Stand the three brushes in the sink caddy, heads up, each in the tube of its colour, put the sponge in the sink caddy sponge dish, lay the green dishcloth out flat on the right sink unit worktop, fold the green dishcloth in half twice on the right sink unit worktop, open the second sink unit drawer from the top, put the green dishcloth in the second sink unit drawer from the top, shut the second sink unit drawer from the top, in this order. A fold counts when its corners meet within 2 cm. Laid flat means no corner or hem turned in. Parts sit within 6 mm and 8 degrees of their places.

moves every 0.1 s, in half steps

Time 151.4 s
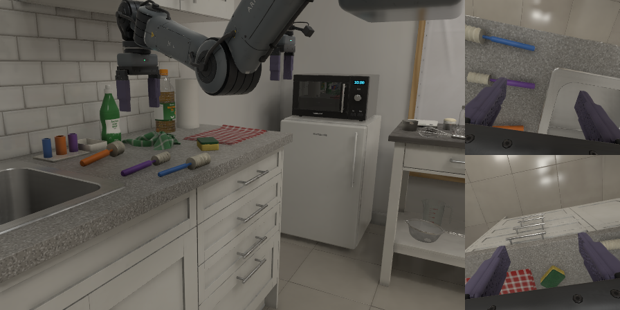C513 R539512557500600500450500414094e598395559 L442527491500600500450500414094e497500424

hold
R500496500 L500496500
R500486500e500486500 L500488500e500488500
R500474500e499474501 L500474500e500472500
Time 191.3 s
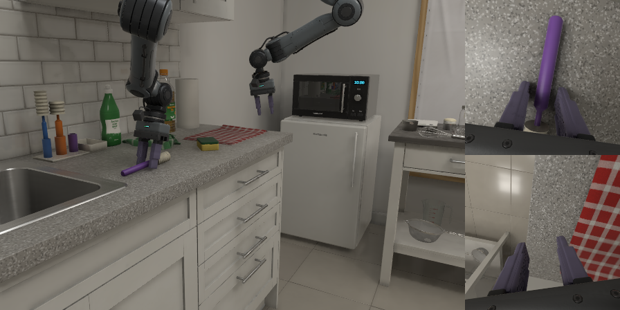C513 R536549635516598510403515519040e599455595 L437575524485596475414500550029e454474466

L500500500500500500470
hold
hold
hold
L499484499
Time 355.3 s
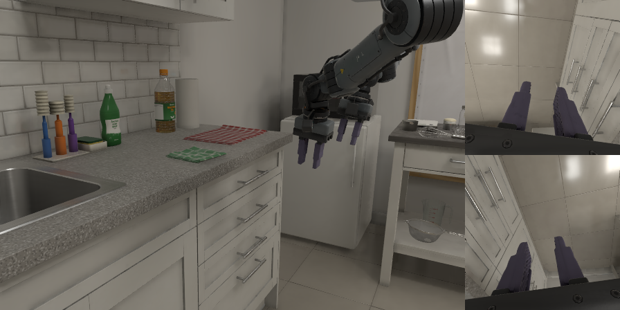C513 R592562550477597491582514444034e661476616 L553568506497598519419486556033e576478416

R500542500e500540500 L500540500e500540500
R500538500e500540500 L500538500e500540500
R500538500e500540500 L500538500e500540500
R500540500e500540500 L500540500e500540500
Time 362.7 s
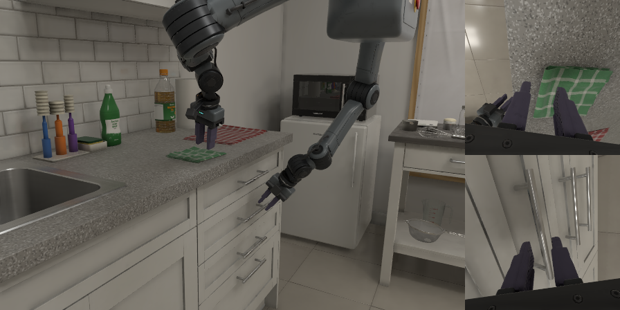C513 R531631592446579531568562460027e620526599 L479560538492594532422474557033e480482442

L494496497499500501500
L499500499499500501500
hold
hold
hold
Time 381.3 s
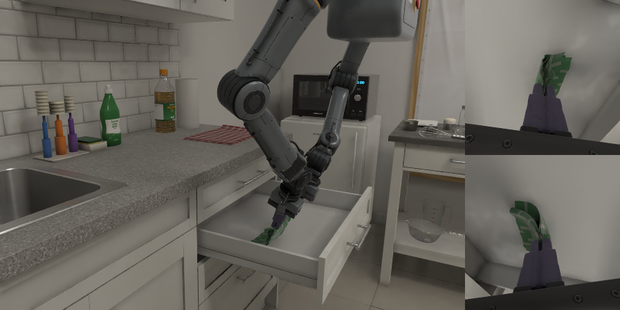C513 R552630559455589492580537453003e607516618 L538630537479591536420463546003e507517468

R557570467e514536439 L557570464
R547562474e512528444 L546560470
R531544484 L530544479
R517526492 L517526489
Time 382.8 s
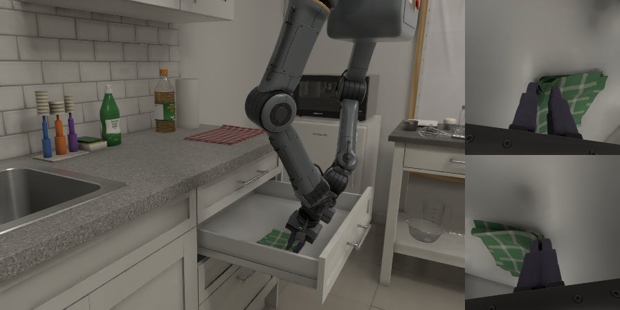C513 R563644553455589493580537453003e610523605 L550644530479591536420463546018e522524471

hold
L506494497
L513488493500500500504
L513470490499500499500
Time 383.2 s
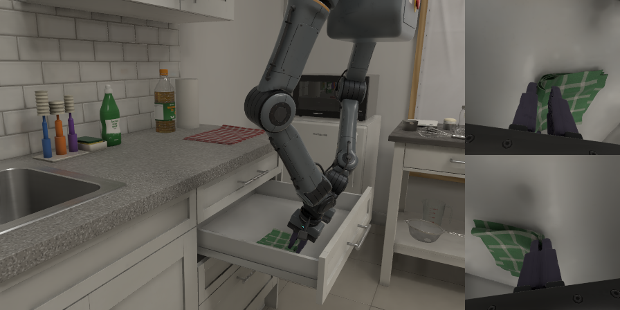C513 R563644553455589493580537453003e610523605 L552642529479591536420463547018e521524470

L509456492496500496500
L482458498487498493500
L453470509480498488500e454476484
L429488522475498485500e465480495
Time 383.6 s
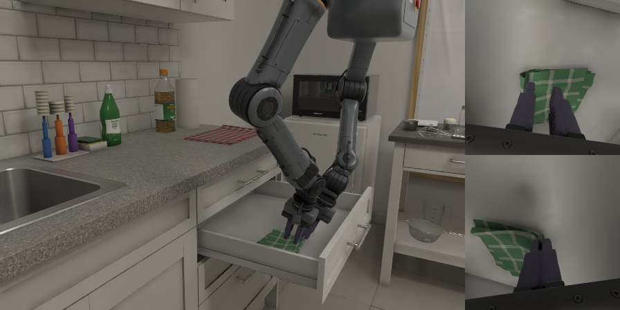C513 R563644552455589493580537453003e610523605 L543634530486596523417476550022e511519466

L415506524471498484500e481490512
L415514521469496483500e491498531
L423512519472496483500e499500548
L443508513478498486500
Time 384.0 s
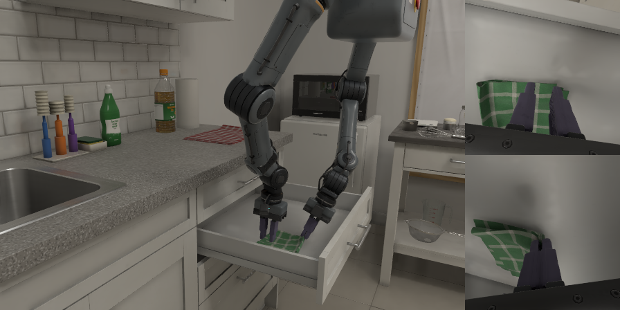C513 R563644553455589493580537453003e610523605 L527637534498600503414496551022e510518474

L464504509485498490500
L484502504
hold
hold
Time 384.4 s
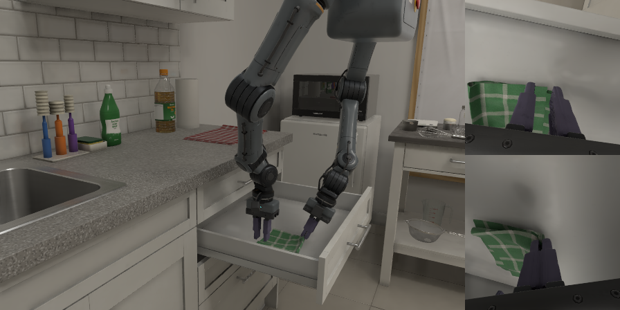C513 R563644552455589493580537453003e610523605 L525637534500600500414500550022e510518476

hold
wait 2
L507504504501502499522
L515508510503506497500
L528514517504512496500
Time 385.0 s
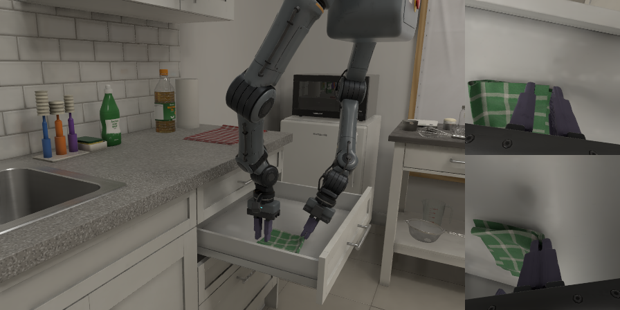C513 R563644552455589493580537453003e610523605 L526638536501600501415500552022e511518477

L538518525509514494500
L539522523509514494500
L532524519506512494500
L521520513503508497500
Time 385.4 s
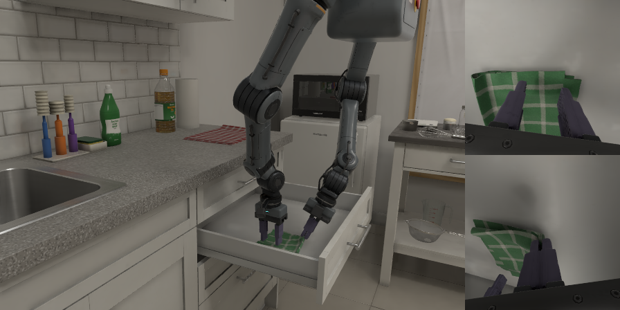C513 R563644552455589493580537453003e610523605 L534643540505600506421501561044e516520483

L510516507
L503516500
L500516500
L500514500
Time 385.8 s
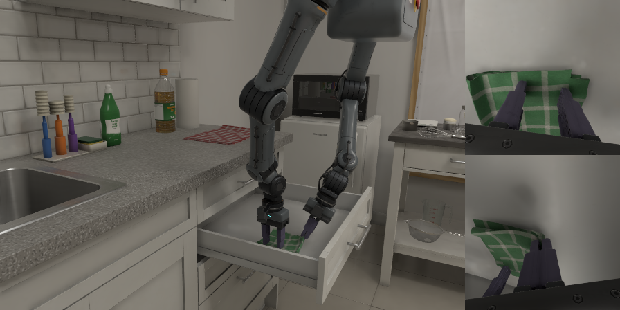C513 R563644552455589493580537453003e610523605 L536647541506600506421500562044e519521486

L500510500
hold
L500502500
hold
hold
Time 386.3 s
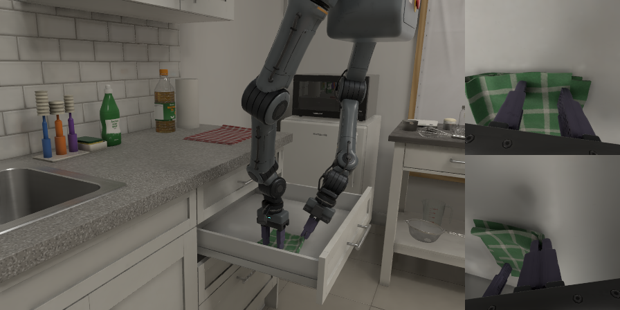C513 R563644552455589493580537453003e610523605 L536648541505600506421500562044e520521487

hold
L500500500
hold
L500500500500500500492
L499500501
L494500503501500499490
L493500504
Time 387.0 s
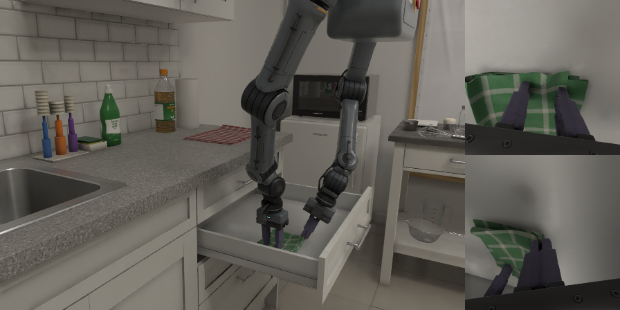C513 R563644553455589493580537453003e610523605 L535647542506600507421501562034e520521487

L493502504500500500490
L494500506500500500490
L494500506500500500492
L493502504
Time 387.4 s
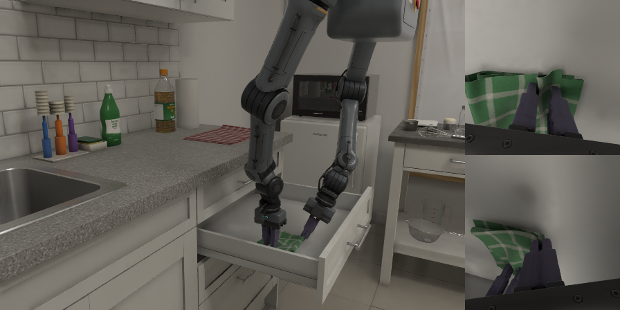C513 R563644553455589493580537453003e610523605 L534648543506600507421501562018e520521488

L496500504
hold
hold
hold
L499502501500500500493
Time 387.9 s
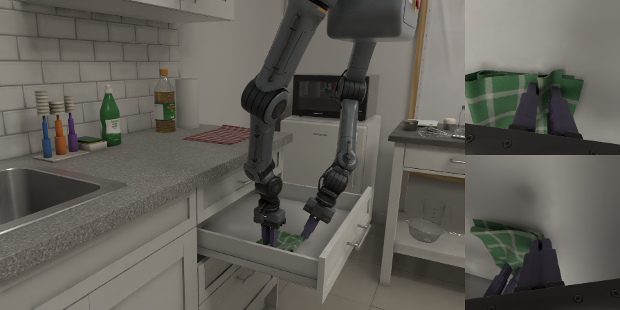C513 R563644552455589493580537453003e610523605 L533647543506600507421501562018e520521489

L497502503
hold
L497502500500500500509
L496502501
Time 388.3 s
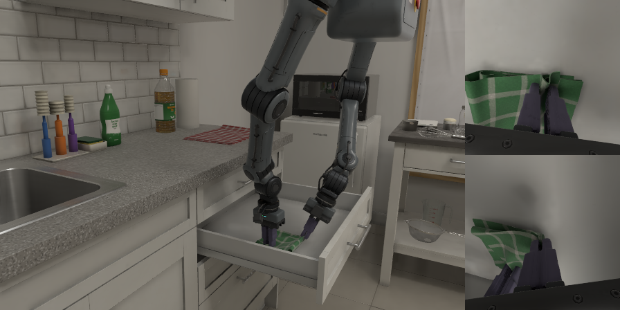C513 R563644553455589493580537453003e610523605 L533648544506600507422501562012e520521489

L496502504500500500513
L493502504
L493502504501500501518
L494502503
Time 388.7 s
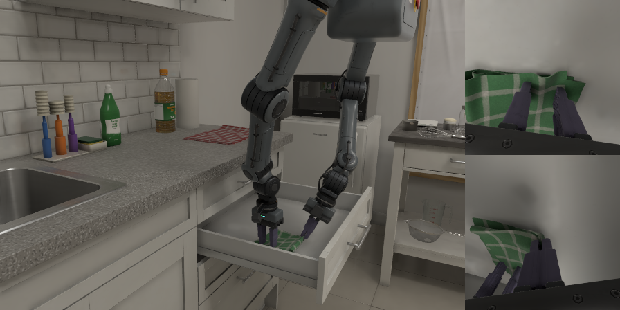C513 R563644552455589493580537453003e610523605 L531648545506600507421500562032e520520490

L494502503499500501505
L493502504
L496502504500500500500
hold
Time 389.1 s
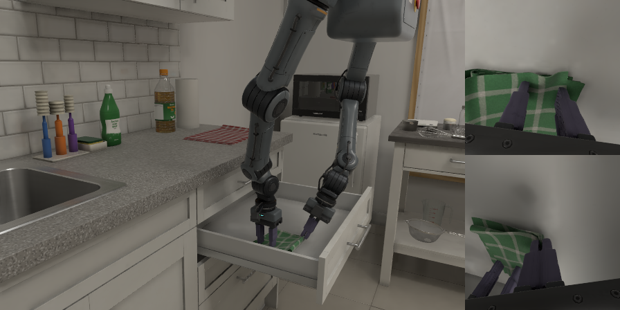C513 R563644553455589493580537453003e610523605 L530648545506600506421500562037e521520492

L499500499
L497494500
L499484499
L503472500
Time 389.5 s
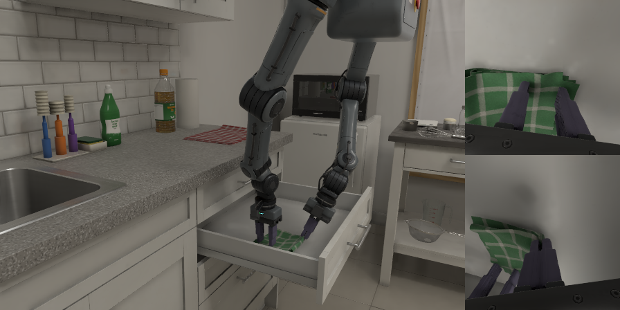C513 R563644553455589493580537453003e610523605 L530645545505600507421500562037e519520490

L504464496
L504470493
L502478487
L506476480e475492471
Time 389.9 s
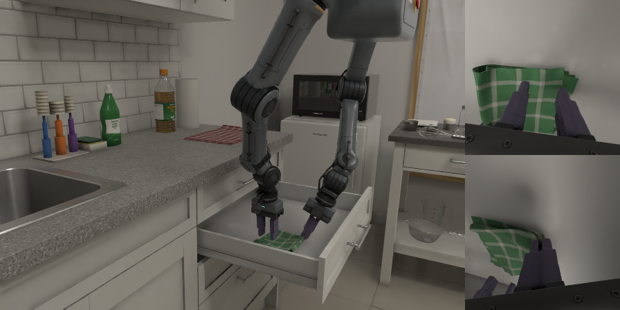C513 R563644553455589493580537453003e610523605 L531639543505600507421500562037e514519483

L506472475
L505476476
L503484483
L503492494
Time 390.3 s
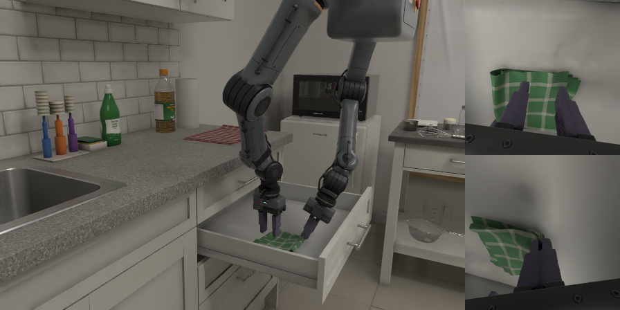C513 R563644552455589493580537453003e610523605 L532634539505600507421500562037e509517476

hold
hold
L500500500
hold
L500506503
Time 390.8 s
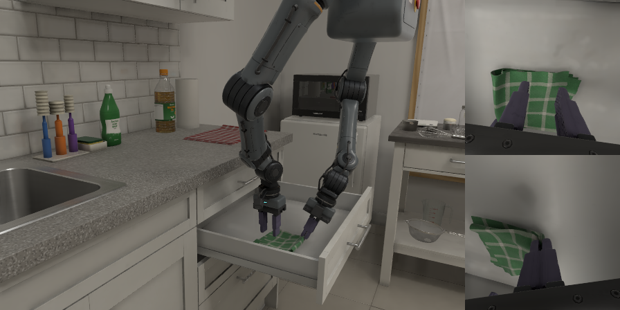C513 R563644552455589493580537453003e610523605 L532634539505600507421500562037e509517476

L500512511
L501522518
L500530523
L500534520
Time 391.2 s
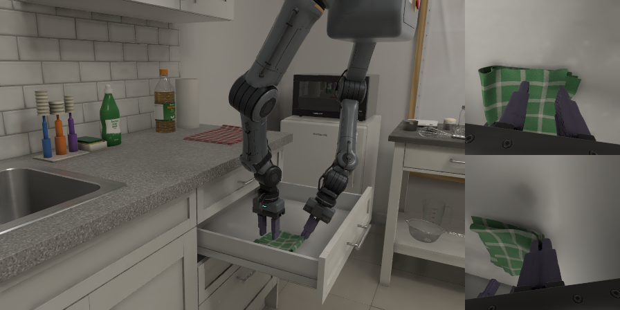C513 R563644553455589493580537453003e610523605 L532639543506600507421500562037e512519482

L501532516
L501522507
L500514503
L497516500
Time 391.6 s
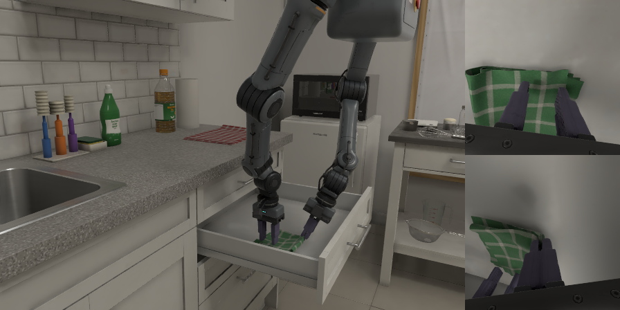C513 R563644552455589493580537453003e610523605 L532644544506600506421500562037e517520487

L499520501
L500516500
L501510499
hold
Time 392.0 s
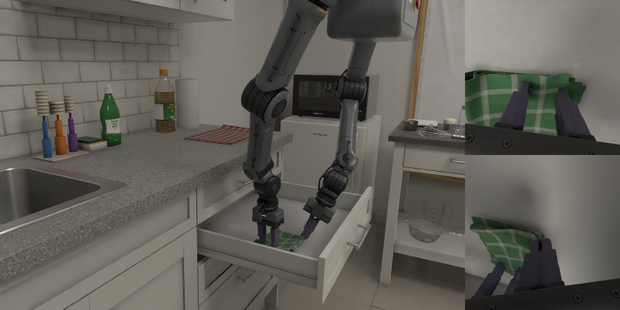C513 R563644553455589493580537453003e610523605 L532647544506600507421500562037e520520490

L500502500500500500494
L497502503
L496500504500500500490
L493500504500500500490
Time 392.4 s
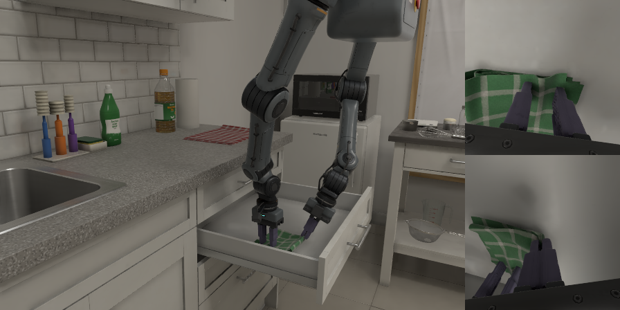C513 R563644553455589493580537453003e610523605 L531647545506600507422500562027e520520491

L493500504500500500490
L494500506500500500490
L494502506500500500493
L494502506
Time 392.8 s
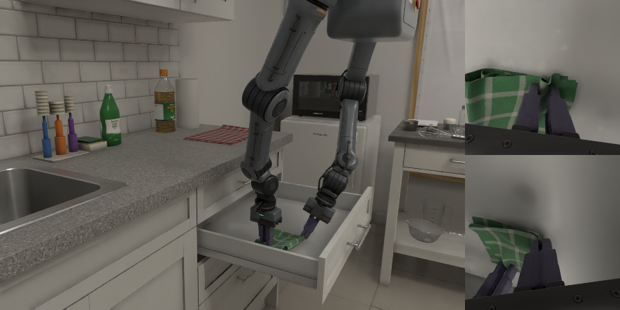C513 R563644553455589493580537453003e610523605 L530647546506600506422501562014e521520492

hold
hold
hold
L497502497501500501504
L499502499501500501511
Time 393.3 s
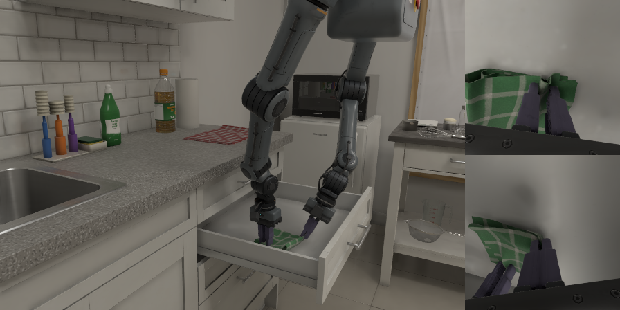C513 R563644552455589493580537453003e610523604 L530647546506600507422500562014e521520492

L501504496
R501500501 L503504494500500500518
L504502493
L507502493500500500508
